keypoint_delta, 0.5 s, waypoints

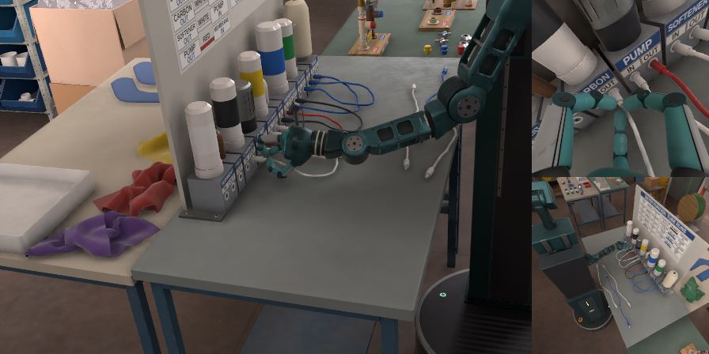R -93 797 1480, -73 45 51, 61 76 22, 13, tips 0 -15 136, 12 7 135, -14 8 136. Base. Camera 850, -6 50 86, 99 12 0

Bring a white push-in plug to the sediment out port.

R566456498475501437481515451t500497501i504502501m498501500 B500500501
